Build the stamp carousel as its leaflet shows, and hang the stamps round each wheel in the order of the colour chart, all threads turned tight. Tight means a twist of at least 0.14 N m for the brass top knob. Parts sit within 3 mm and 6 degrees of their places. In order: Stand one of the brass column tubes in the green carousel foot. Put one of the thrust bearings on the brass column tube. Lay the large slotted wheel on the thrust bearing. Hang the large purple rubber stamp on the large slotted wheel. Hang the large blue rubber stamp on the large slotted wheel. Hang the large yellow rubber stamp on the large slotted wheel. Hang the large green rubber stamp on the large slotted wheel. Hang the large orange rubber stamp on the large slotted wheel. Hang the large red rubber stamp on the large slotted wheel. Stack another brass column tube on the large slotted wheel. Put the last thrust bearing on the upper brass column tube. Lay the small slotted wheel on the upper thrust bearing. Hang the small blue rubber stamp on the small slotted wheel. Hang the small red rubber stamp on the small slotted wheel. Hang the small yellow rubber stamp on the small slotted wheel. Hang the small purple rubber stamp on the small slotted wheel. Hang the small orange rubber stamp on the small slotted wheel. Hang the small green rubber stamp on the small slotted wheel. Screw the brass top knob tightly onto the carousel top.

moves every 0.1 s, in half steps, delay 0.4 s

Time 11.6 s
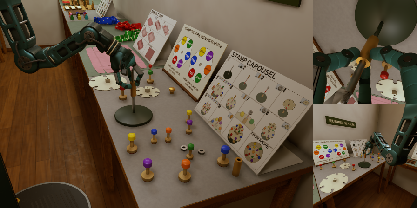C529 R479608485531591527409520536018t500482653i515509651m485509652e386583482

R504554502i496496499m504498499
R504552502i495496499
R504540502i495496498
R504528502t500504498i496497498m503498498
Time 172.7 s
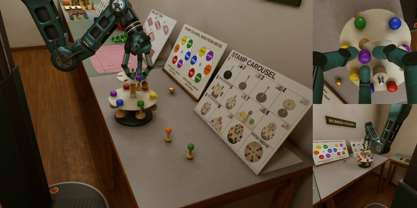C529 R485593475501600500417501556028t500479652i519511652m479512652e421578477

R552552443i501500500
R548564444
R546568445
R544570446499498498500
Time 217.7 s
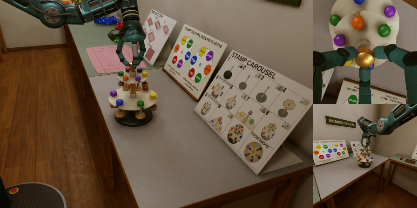C529 R479587485500600501463499593028t500477651i520511651m482510651e412542487

R500500500500426500500t500501500i497499500m502499500
R502500499502474499500t500506498i492495497m508496497
R500500500502534499500t500510496i487492494m513493494
R499500498500582500500t500507497i490494495m510494495
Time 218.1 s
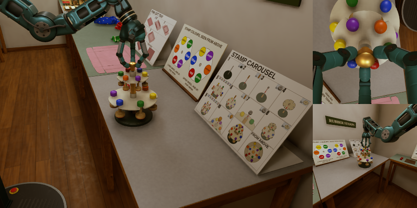C529 R479587485499600500407499536028t500478651i520512651m482510651e404553482

R500500500499606503500i491495496
R500500500498612501500t500507497i490494495m511494494
R500500500500612500500i489494495
R500500500500612500500
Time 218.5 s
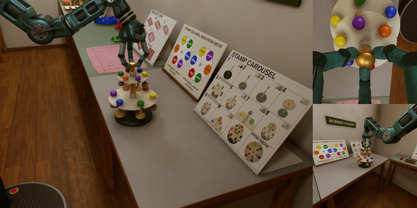C529 R479587485499600501405499532025t500480651i519511651m483510651e403555480

R498500501500610500500
R499500503500606500500
R499500503500576500500
R498500501498534501500
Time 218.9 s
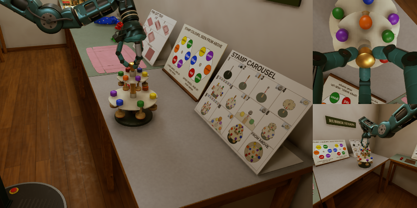C529 R479587485500600502459498591024t500480651i519511651m483510651e409547486

hold
hold
hold
hold
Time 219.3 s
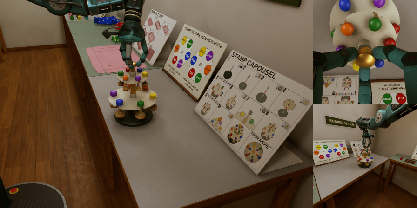C529 R479587485501600501521499598024t500480651i519511651m483510651e418532488

R499498503502498499500i490495495m510494495
R499498503502490499500t500503499i496498498m505497498
R499500503500454500500t500499500i501500500m499500500
R499500503500414500500
R499500503500394500500
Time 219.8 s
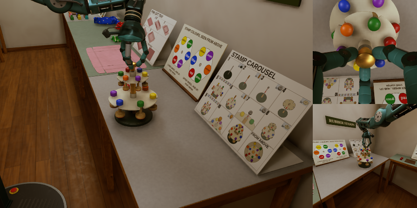C529 R479587485500600501522499598024t500480651i518511651m483510651e418530488

R500500500500388500500
R499500498500388500500
R499500498499388498500
R501500497501390497500t500502499
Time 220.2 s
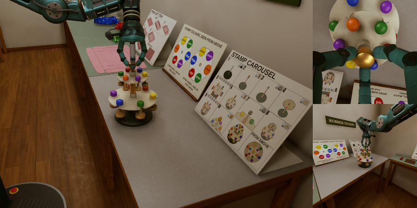C529 R479587485500600502490498600027t500477651i520511651m482510651e414538488

R501500497500394500500t500498501i502501501m500500501
R502500499500430500500t500501500i497498499m502499499
R500500500500480500500t500505499i492495497m508495497
R499502498500540500500t500510496i487492494m513493494
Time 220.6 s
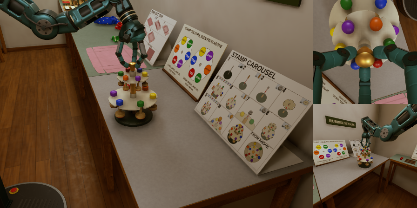C529 R479587485499600501415499552028t500477651i520512652m482510651e405552484

R500502500500586500500
R500502500500606500500t500507497
R500500500500612500500
R500500500500612500500
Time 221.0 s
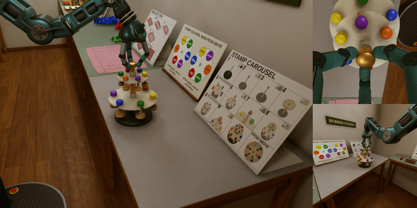C529 R479587485499600500401499515026t500479651i519511652m482510651e403555480

R500500500500612500500
R501500502498610501500
R501500502498604501500t500506498i491495496m510495496
R500500500500570500500t500502499i496498498m504498498
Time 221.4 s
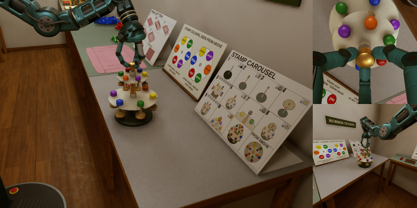C529 R479587485500600502443498582024t500480651i518511651m483510651e407550485

R500500500500526500500t500500499i501500500m499500500
R501500502500470500500t500499500
R499500503500422500500
R498500501500396500500
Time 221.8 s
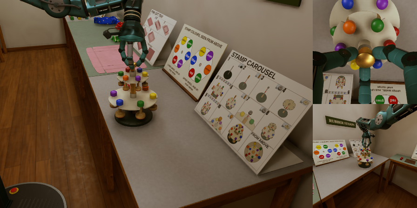C529 R479587485501600501515499599025t500479651i519511651m483510651e417534488

R500500500500390500500
R499500498500388500500
R499500498500388500500
R499502498500388500500t500502499
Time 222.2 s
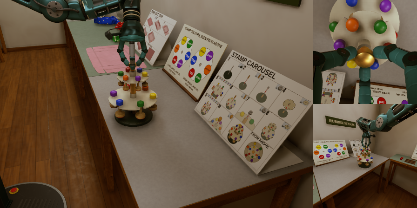C529 R479587485500600501484499599028t500477652i520511652m482510652e415538488

R499502498500390500500t500499501i502501501m499501501
R501500497501422497500i500500501m500500501
Rt500503499i494497498m505497498
R500500500500528500500t500509497i488493495m512493495
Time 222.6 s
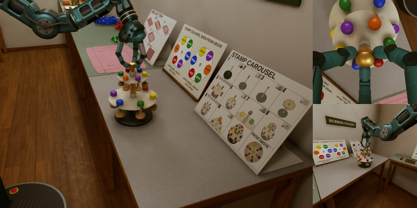C529 R479587485499600501423498564028t500477652i520512652m482510651e406551484

R498502501499578503500t500510496i487492494m514492493
R501502502501604502500t500506498i491495496m510494495
R501500502500612500500t500505498
R499500503500614500500t500506497i490494495m511494494
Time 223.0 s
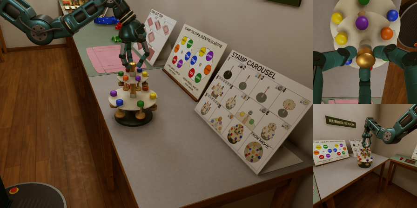C529 R479587485499600501401499516027t500478651i519511652m482511652e402555479

R501500502498612501500t500507497i489494495m512493494
R501500502498610501500t500508497
R501500502498608501500i489493494
R501500502498580501500
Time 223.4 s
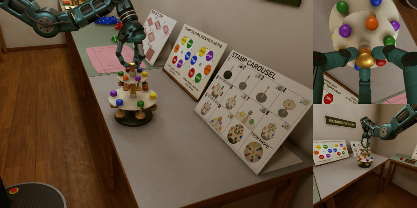C529 R479587485500600502439498579025t500480651i518511651m483510652e406550484

R501500502500538500500m512493494
hold
R501500502501502502500
hold
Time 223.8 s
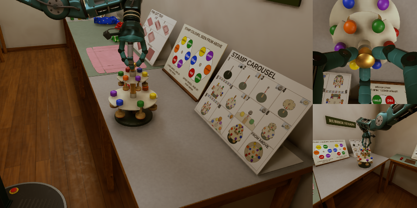C529 R479587485501600501513499599024t500480651i518511651m483510652e416535488

Rt500506497i491495496m510494495
Rt500504498i493496497m508496496
R501500502500498500500t500502499i497498498m504498498
Rt500501500i499500500m501500500
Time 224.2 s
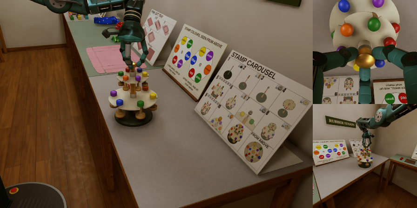C529 R479587485500600501522499597024t500480651i518510651m483510652e418530488

R501500502500470500500t500499500i501500500m499500500
R501500502502428499500t500499500
R499502503500402500500
R497500499500392500500
R499500498500388500500
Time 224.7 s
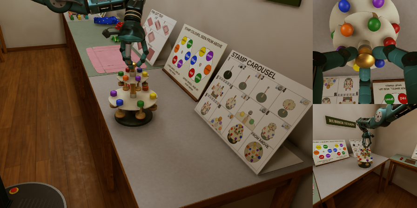C529 R479587485500600501521499598026t500479651i519511651m482510652e419530488

R499500498500388500500m499500500
R499500498499388498500
R499500498500390500500t500502499
R502500499500414500500t500503501i501501501m502499501
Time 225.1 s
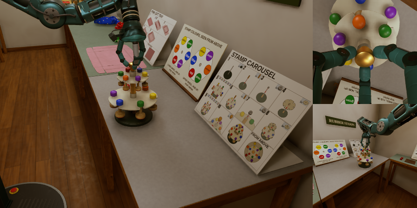C529 R479587485499600501459498591028t500477652i520512652m482511652e410545487

R502500499502458499500t500498501m499500501
R499502498502516499500t500502499i495497498m505497498
R497502499500570500500t500506497i490494495m509495495
R498502501498600501500t500509496i488493494m512493493
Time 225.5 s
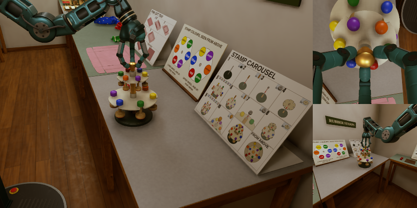C529 R479587485499600500405498532028t500477651i520512652m481511652e403554481

R501500502498610501500t500507497i491495496m510494495
R501500502500612500500t500507497i490494496m510494495
R501500502500612500500t500508497m511494495
R500500500500612500500i490494495
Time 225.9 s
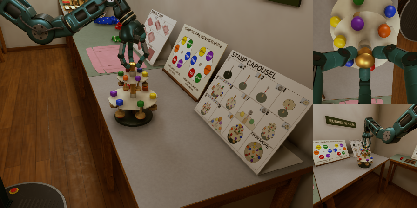C529 R479587485499600501407499536026t500479651i518511651m482510652e403554481

R501500502498610501500
R501498502498586501500t500504498i494497497m506496497
R500498500500544500500t500501500i499500500m501500500
R500498500500492500500t500499500i501500500m499500500
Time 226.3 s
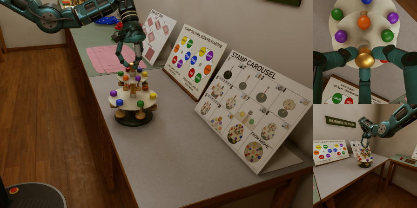C529 R479587485500600502462498592024t500479651i518510651m483510651e410545487

R500498500500440500500
R501500502500404500500
R500502500500390500500
R499500498500388500500
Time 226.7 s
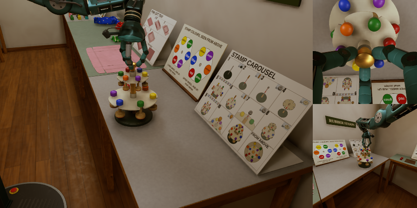C529 R479587485501600501521499598026t500478651i518511651m483510651e418531488

R499500498500388500500
R499500498500388500500
R499502498500388500500
R501500497500406500500t500498501i502501501m501499501
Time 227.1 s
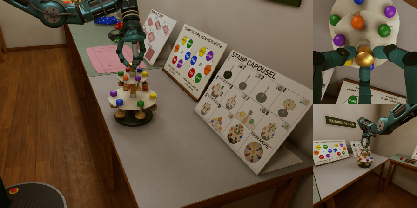C529 R479587485500600501463499593028t500477652i520511651m482510651e411544487

R502500499502450499500t500502499i497498499m503498499
R502500499502502499500t500506497i491495496m508495496
R499502498500560500500t500510496i487492494m512493493
R500502500498598501500m512493494
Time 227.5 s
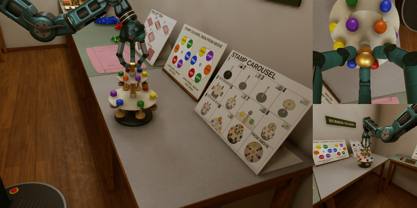C529 R479587485499600500406499535028t500477652i520511652m482510651e403554481

R500502500498610501500
R500500500500612500500
R501500502500612500500
R501500502500612500500
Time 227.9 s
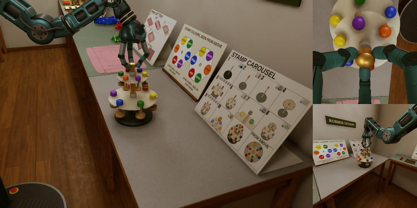C529 R479587485499600501405499532025t500479650i518511651m483510651e403554481

R501500502500608500500
R501500502500594500500
R500500500498554501500
R500500500500518500500
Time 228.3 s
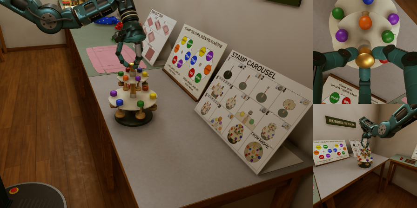C529 R479587485500600502459498591024t500480651i518511651m483510651e410545486

hold
hold
R501500502500498500500t500505498i493496497m507496496
R501500502500490500500t500501499i498499499m502499499
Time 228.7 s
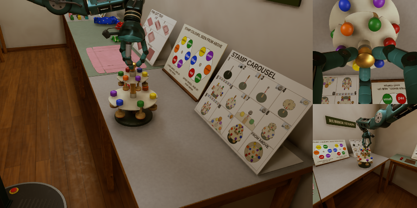C529 R479587485501600501521499598024t500480651i518511651m483510651e418531488

R501500502500454500500t500499500i501500500m499500500
R501500502500416500500
R498500501500394500500
R498500501500390500500
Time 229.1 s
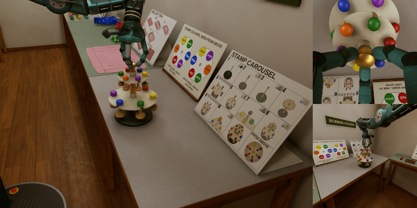C529 R479587485501600501522499598024t500479651i518511651m483510651e418531488

R499500498500388500500
R499500498500388500500
R499502498499388498500t500502500
R502502499499394498500t500497501i502501501m500500501
